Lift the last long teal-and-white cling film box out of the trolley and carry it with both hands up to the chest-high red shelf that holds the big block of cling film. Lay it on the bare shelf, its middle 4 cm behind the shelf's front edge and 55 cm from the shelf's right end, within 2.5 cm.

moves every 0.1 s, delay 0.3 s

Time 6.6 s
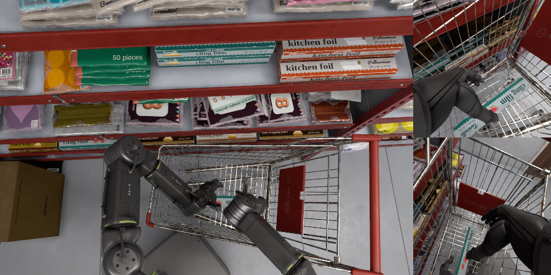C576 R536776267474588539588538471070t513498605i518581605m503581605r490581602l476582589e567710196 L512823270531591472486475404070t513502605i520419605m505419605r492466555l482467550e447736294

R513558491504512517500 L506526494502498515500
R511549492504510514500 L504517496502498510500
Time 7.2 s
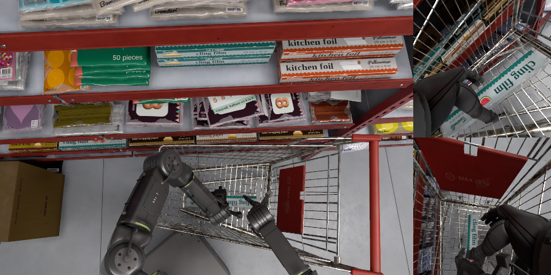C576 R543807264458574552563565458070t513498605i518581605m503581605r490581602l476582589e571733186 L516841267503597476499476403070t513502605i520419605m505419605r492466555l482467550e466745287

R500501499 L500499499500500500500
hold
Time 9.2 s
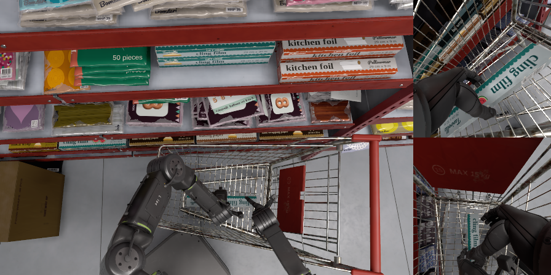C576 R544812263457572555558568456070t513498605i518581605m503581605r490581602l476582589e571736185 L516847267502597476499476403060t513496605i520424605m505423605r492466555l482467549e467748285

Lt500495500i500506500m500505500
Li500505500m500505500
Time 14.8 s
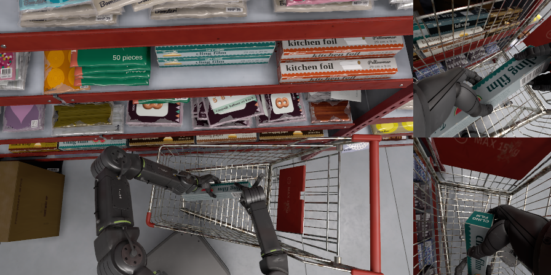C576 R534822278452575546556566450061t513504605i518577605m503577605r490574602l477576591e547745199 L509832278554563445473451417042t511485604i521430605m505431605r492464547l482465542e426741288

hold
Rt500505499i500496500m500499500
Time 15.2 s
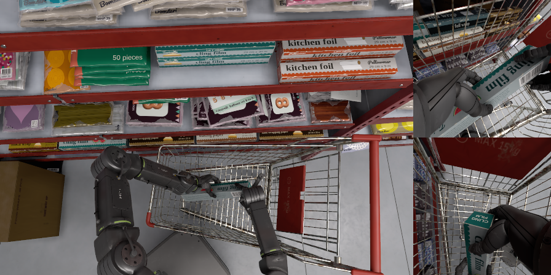C576 R534822278452575546556566450053t513509606i518573605m503576605r490572602l477575592e547745200 L509832278554563445472451417042t511485604i520430605m505431605r492464547l482465542e426741288

Rt501519497
R499499499500500500500t501526493i500484498m500489498r500496500l500495500
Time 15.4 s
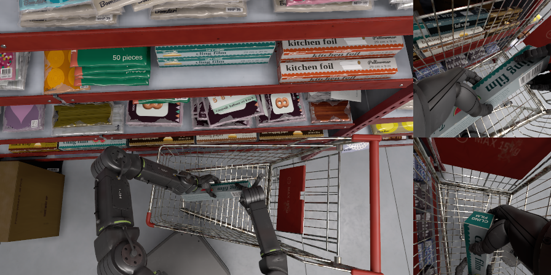C576 R533822278452575546556566450050t513511605i518572605m503575605r490572602l477575592e547745200 L509832278554563445472451417042t511485604i520430605m505431605r492464547l482465542e426741288

Rt501527492m500490498r500491500l500490500
Ri500485498m500492499r500491500 L501499499t503491499m500504499
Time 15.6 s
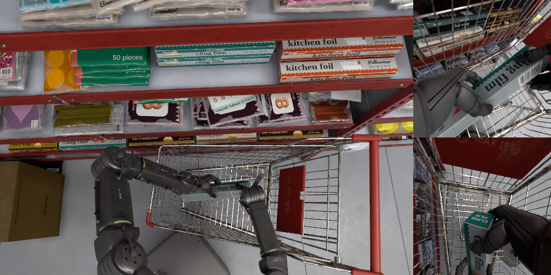C576 R533822278452575547556567450045t514512605i517568605m503572605r490572602l477575592e547745200 L509832277554563445472451417042t512485604i520430605m505431605r492464547l482465542e426741288

Rt500527493m500496500
R499498499m500497500r500498500 L501498499
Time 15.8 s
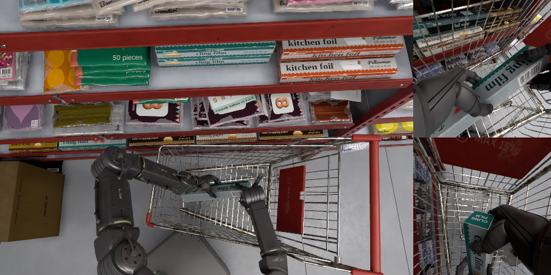C576 R533822278452574547555567450041t514513605i518567605m503566604r490568602l477569592e547745200 L509832277554563445472451417042t512485604i520430605m505431605r492464547l482465542e426741288

R499496499501500500500r500497499 L502496500t502491499
R500492499 L503491501501501500500
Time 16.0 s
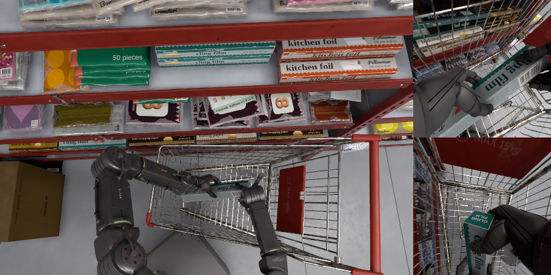C576 R533822278452574546555567450041t514513605i518567605m503566605r490564602l477565592e547745200 L509832277554563445472451417042t512485604i520430605m505431605r492464547l482465542e426741288

R504482500503501501500 L505480503503501501500
R507471501505503502500 L507468506504502501500
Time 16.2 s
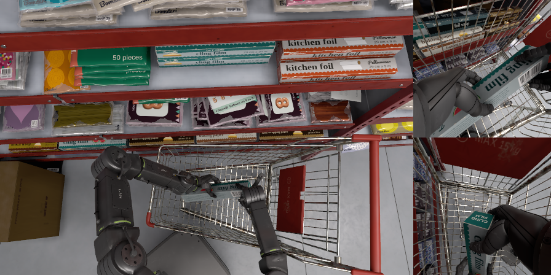C576 R533822278452574547555567450041t514513605i518567605m503566605r490564602l477565592e547745199 L509832278554563445472451417042t512485604i520430605m505431605r492464547l482465542e426741288

R510460503508504503500 L510454509506502501500
R511451504509505504500 L512445512508503501500
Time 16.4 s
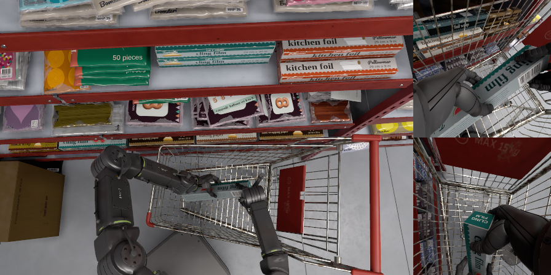C576 R534820278452574547555567451041t514513605i518567605m503566605r489564602l477565592e548745199 L509831278554563445472451417042t512485604i520430605m505431605r492464547l482465542e426741289

R513446504510505505500 L513439513510502501500
R513444504510505505500 L513436513512502501500
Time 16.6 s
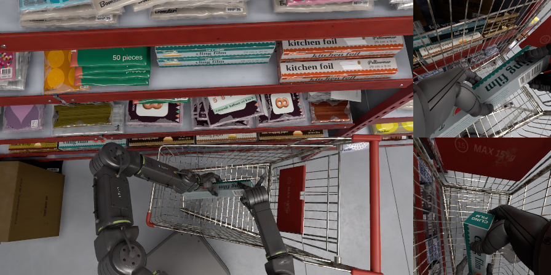C576 R536813279452571552552571452041t513513605i518567605m503566605r489564602l477565592e555742197 L511823280553566446471454416042t512485604i520430605m505431605r492464547l482465542e425735291

R513444505511505505500 L513435512514501500500
R513444505511505505500 L513435512517500500500
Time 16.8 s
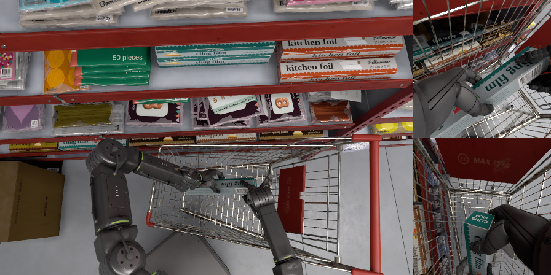C576 R538803281452566558549575455041t513513605i518567605m503566605r489564602l477565592e560739194 L513813283551569450471459414042t512485604i520430605m505431605r492464547l482465542e424729292

R513444506511505505500 L513435512519499499500
R513444506510505505500 L513436512521499498500
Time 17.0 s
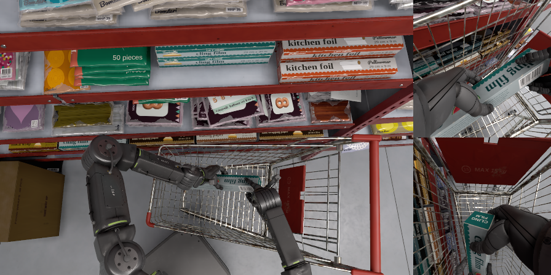C576 R540794282452561563545579458041t513513605i518567605m503566605r489564602l477565592e565735191 L516802285551574455470466411042t512485604i520430605m505431605r492464547l482465542e422724293

R512444506510505505500 L513436512522499498500
R512445506510505505500 L513436512522500497500
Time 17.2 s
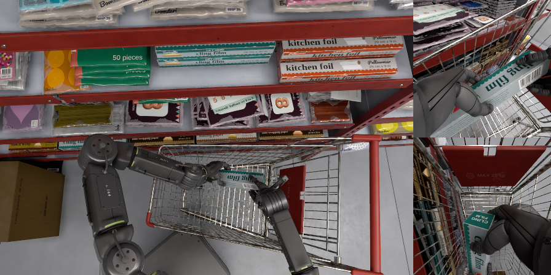C576 R543784283452555569541583462041t513513605i518567605m503566605r489564602l477565592e569732189 L518791288551578464471476407042t512485604i520430605m505431605r492464547l482465542e421721293

R512445506511505505500 L513436512522500497500
R512446507511505505500 L513437512522501496500e505487503
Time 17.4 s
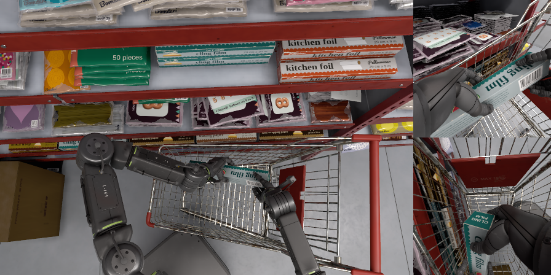C576 R545774285453549573538586466041t512513605i518567605m503566605r489564602l477565592e572729187 L520780290552582474471489405042t512485604i520430606m505431605r492464547l482465542e420719293

R511448507510505505500 L513439511522502496500
R510451506509505505500 L512443510520503496500
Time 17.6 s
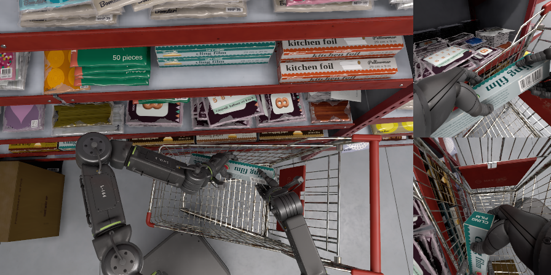C576 R547764286454543578534589471041t512513605i518566605m503566605r489565602l477565592e574726186 L522769293553583485470502404043t512486605i520430606m505431605r492464547l482465542e420717293

R507460504507504504500 L509454508516503497500
R505470503506503503500t504526493i499487498m500496499 L507465506512502497500
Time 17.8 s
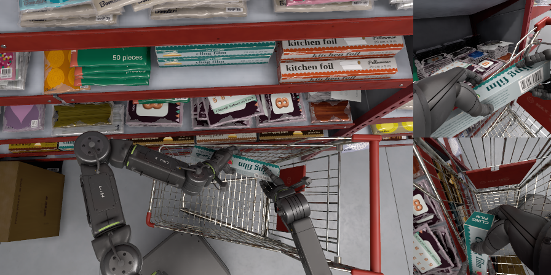C576 R550755288455536582530592476041t511513605i518566605m503566605r489565602l477565592e575724184 L525758296555584495470515406043t512486605i520429606m505431605r492464547l482465542e421714294

R502482501 L504479503508501498500
R501491500t506527493i499488498 L503489501
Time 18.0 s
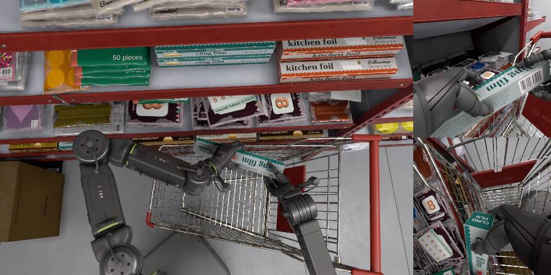C576 R551747289457531585527594480041t510513605i518566605m504566605r489566602l477565592e576721184 L526750298556583503468525409044t512486605i520429606m505431605r492464547l482465542e421713294

L501495499503500499500
hold
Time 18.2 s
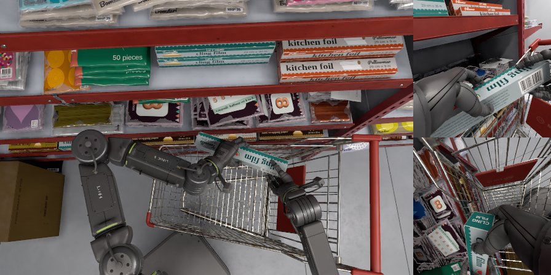C576 R552743290457528586526595482041t510512604i518566605m504566605r490566602l477565592e577720183 L527745299557582506467530410044t512487605i520429606m505431605r492464547l482465542e421712294

hold
hold
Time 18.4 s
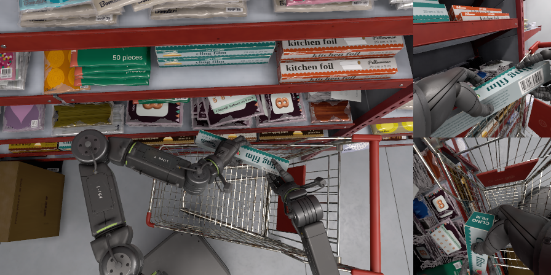C576 R552742290457527586526595482041t511512604i518566605m504566605r490566602l477565592e577720183 L528744299557582507467531411044t512487605i520429606m505431605r492464547l482465542e421712294

R499498499 L500497498
R499494499t507527493e498495502 L501493499e502494501
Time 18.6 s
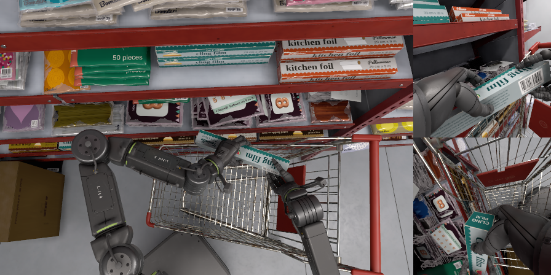C576 R552742290457527586526595483041t511512604i518566605m504566605r490566602l477565592e577720183 L528744299557582508467531411044t512487605i520429606m505430605r492464547l482465542e421712294

R499488499e498489502 L501488499e502488501
R499482499e499482501 L500481498e501482500
R499477498e499478502 L500476498e501478501
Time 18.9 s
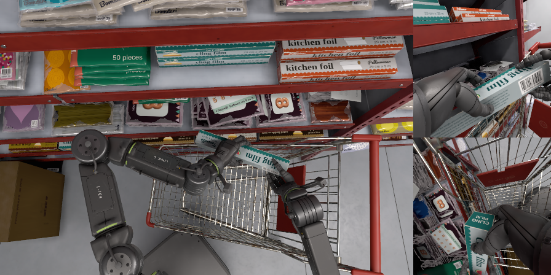C576 R552742290457527586526595483041t511512604i518566605m504566605r490566602l477565592e577720183 L528744299557582508467531411045t512487605i520429606m505430605r492464547l482465542e421711294

R499471498e499475502 L500470498e501476500
R499470499e499473502 L500470498e501475500
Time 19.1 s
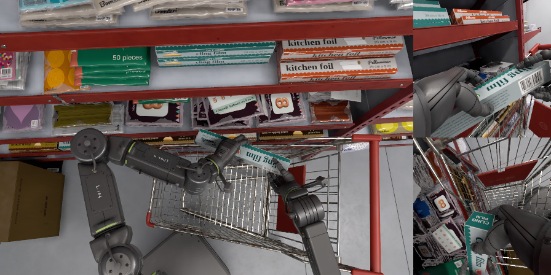C576 R552739290457527586526595483041t512513604i518566605m504566605r490566602l477565592e577717183 L528741299557582508467531411045t513487605i520429606m505430605r492464547l482465542e421708294

R499474499e498475502 L500473498e501477500
R499475499e499475502 L500474498e501476500
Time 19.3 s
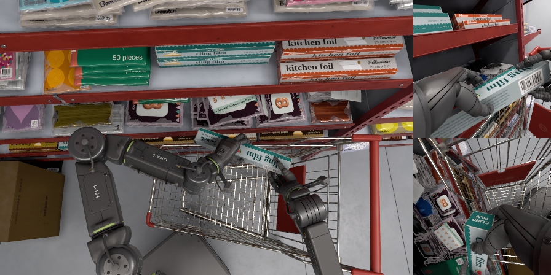C576 R552734290457527586526595483041t512513605i518566605m504566605r490565602l477565592e577713183 L528736299557582508467531411045t513487605i520429606m505430605r492464547l482465542e421704294

R500477499e498478501 L500477499e501478500
R500476499e499476501 L500476498e501477500
